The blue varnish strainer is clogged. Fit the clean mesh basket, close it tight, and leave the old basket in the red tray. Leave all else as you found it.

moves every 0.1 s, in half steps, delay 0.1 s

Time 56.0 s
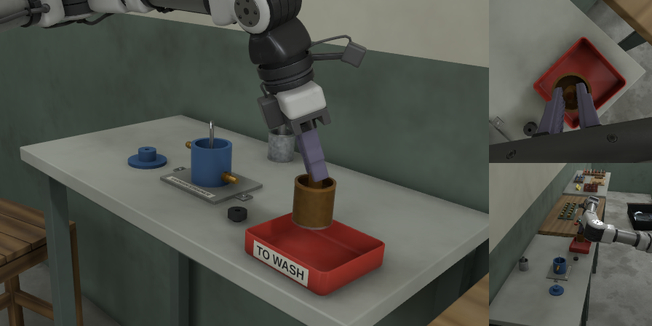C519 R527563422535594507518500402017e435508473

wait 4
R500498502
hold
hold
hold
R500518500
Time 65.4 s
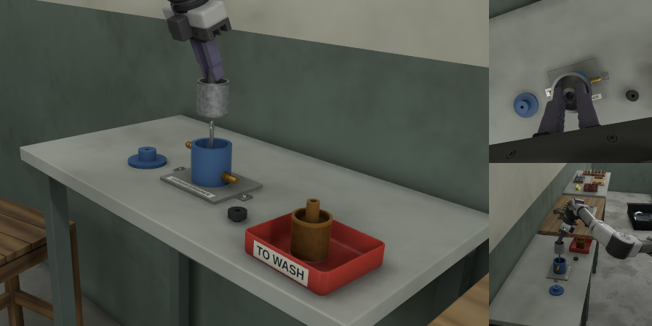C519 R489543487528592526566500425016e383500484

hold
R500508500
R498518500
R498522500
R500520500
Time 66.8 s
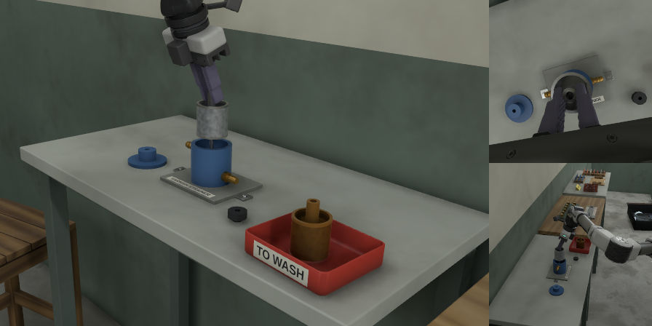C519 R489554487528592526567500425016e383505485

R500562500500500498500
R500554500
R498544500
R500534498
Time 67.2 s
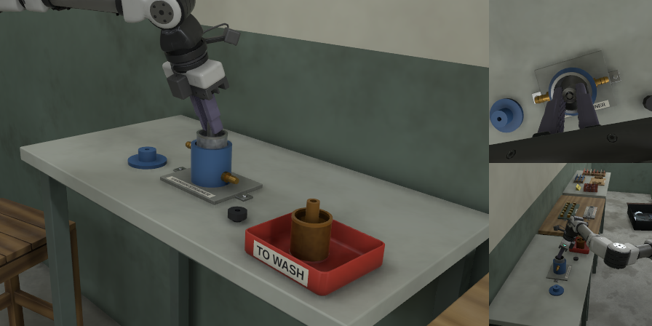C519 R489568488529592526566500425016e383511487

R500524498
hold
R498504500
hold
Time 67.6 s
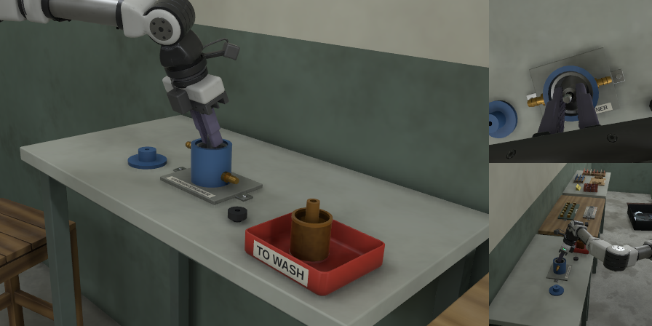C519 R489572487529592526566500425016e383513487

hold
R500502500500500502518
hold
R500500500
hold
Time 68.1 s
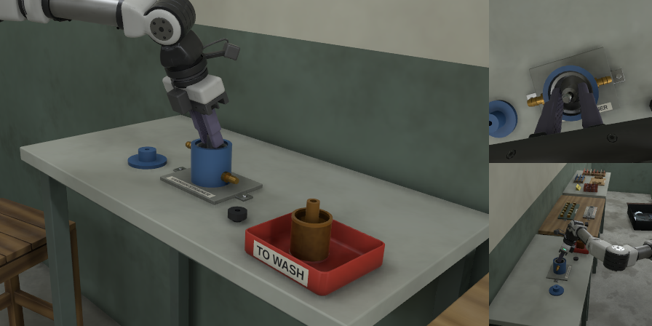C519 R489573487529592526566500425029e383513487

hold
hold
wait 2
R500482502
R500464502
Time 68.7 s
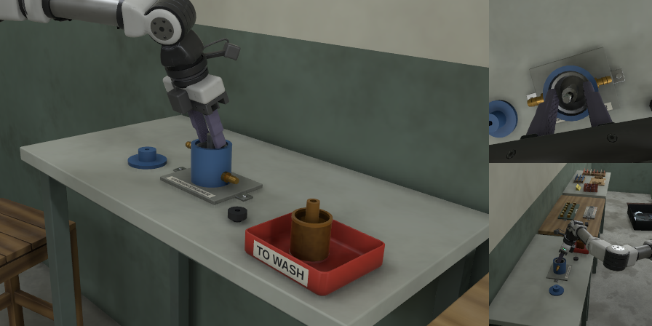C519 R489572487529592526566500425034e383513487

R500444500
R495434503500498500518
R466446526498492500500
R437468548498486502500
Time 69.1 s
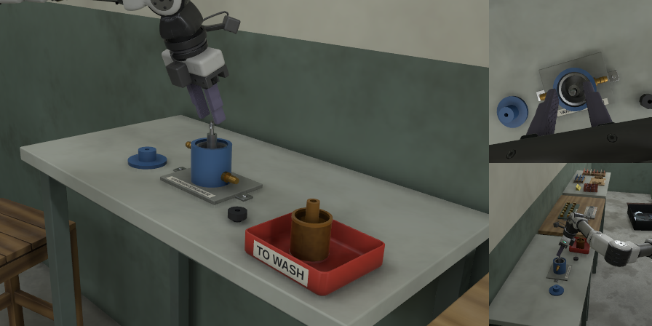C519 R488560488528592526567500426034e382508486

R420494563498482502500
R417514565498480502500
R418534563498480502500
R423546560500480502500
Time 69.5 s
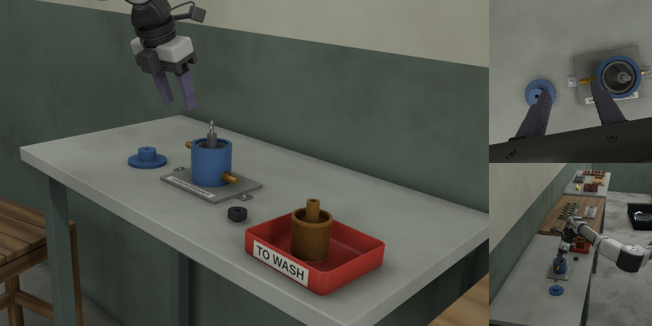C519 R471560502524593528577499436052e368507484

R432560552500480502500
R445566542498482502500
R461560529498486502500
R478544518500490502500
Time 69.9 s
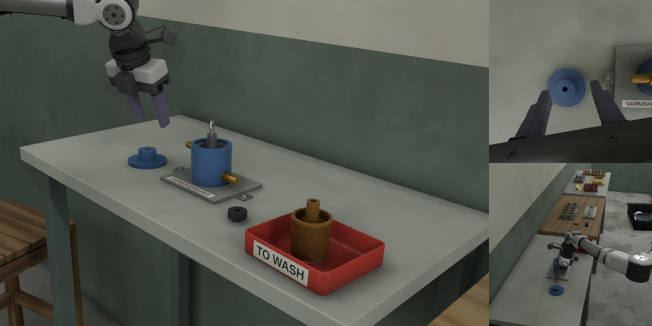C519 R457573512519594529585500447052e358513481

R491524506
hold
hold
hold
R500514500
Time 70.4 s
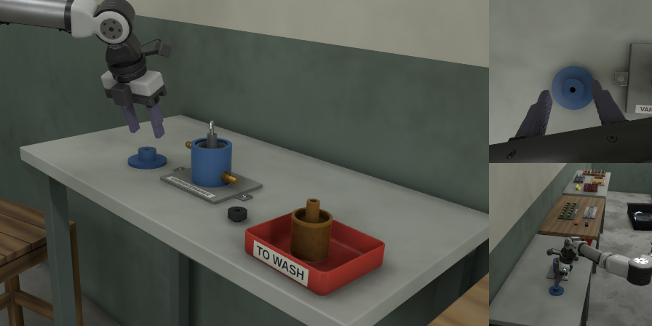C519 R456577514517594530587500450052e356516481

R500528500
R502540500
R502542498
R500538498
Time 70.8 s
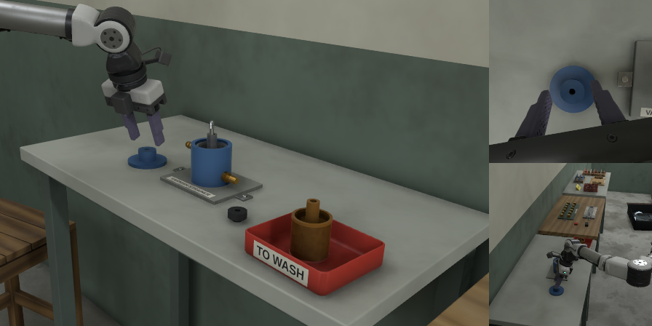C519 R456582514517594530587500450052e357518482

R500530500
R500518500
hold
hold
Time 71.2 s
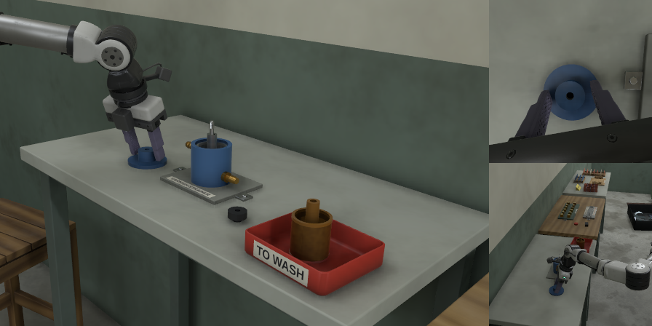C519 R456589514517594530587500450052e357521482

R500500500500500500460
R500500500500500500460
R500500500500500500460
R500500500500500500460
R500500500500500500464
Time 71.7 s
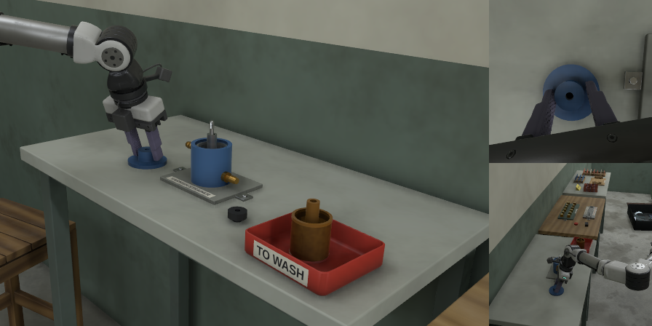C519 R456589514517594530587500450036e357521482

hold
hold
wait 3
R500480500500502500500
R502456498500506500500e495486497
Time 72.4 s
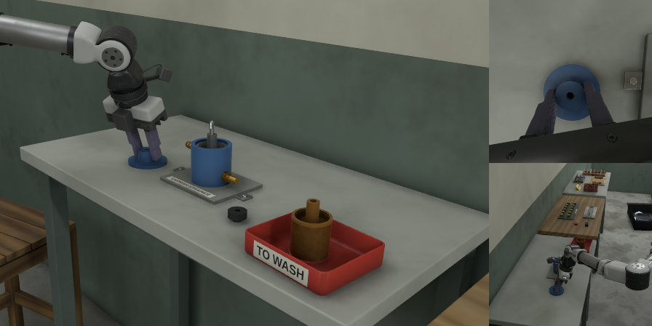C519 R456589514517594530586500450036e357521482

R510430492500510500500
R517414485500512500500
R531410478500514500500
R543414470500516500500
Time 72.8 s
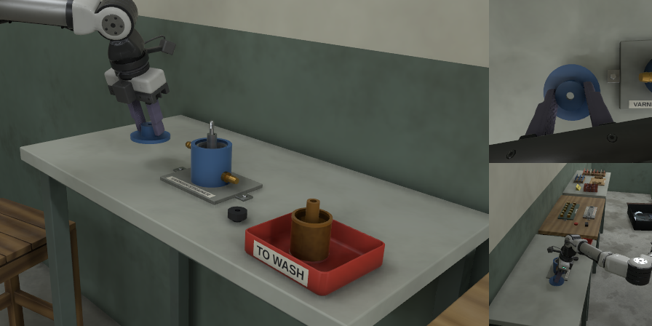C519 R459573511519594529582500443036e357516482

R553426460500516500500
R563436452500514500500
R570450447500514500500
R577464442500514498500
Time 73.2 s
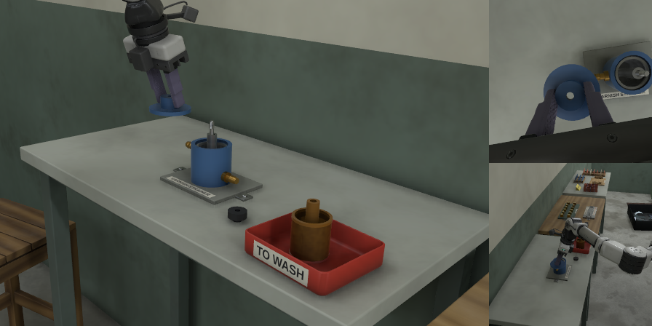C519 R471558502522594526575500434036e365507483

R577482442500514500500
R570494445500514500500
R553506460500510500500
R534512474500508498500
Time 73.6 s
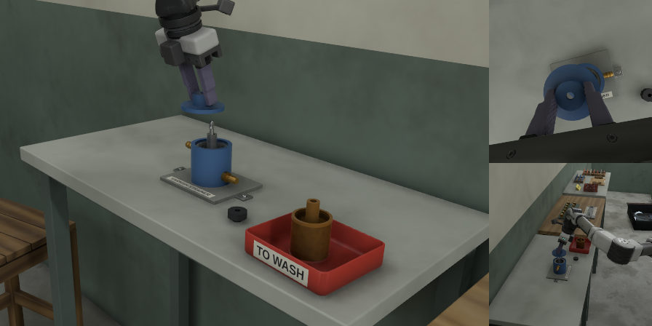C519 R486554490525594524568500427036e380504485

R515510487
hold
hold
hold
R500512502
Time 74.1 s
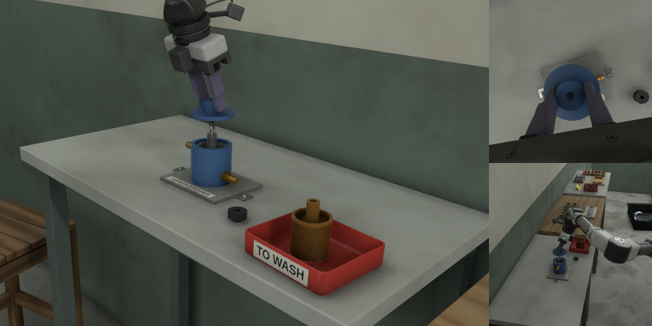C519 R489556487526594523566500425036e384505485

R500526500
R500532500
R500532500
R500528500
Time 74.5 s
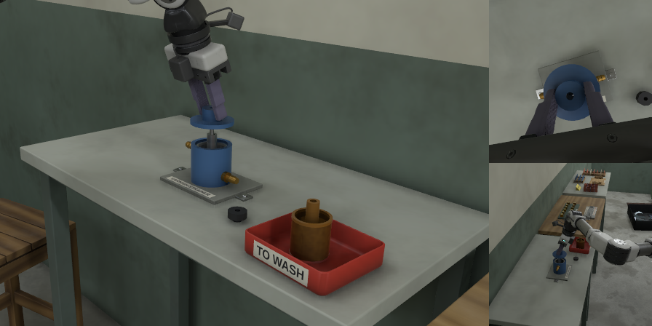C519 R489561487526594523566500425036e384507486

R498522500
R498512498
hold
hold
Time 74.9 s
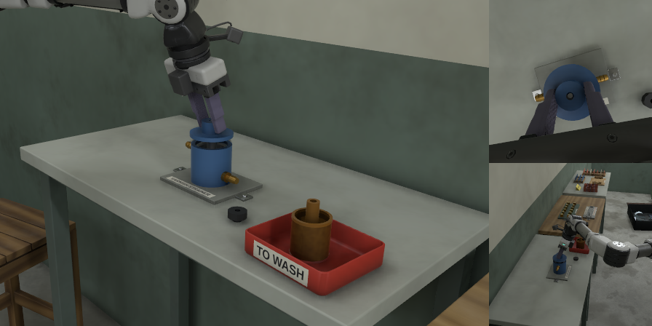C519 R489566487526594523566500425036e384509486

hold
R500506502
R500514500
R500518500
R500518500
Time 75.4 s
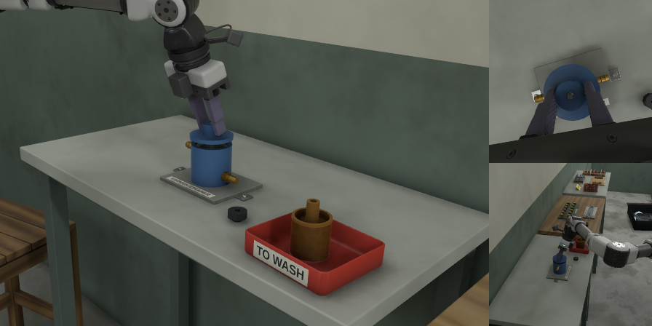C519 R489567487526594523566500425036e384510486

R500512500
hold
hold
R500502500498500502517
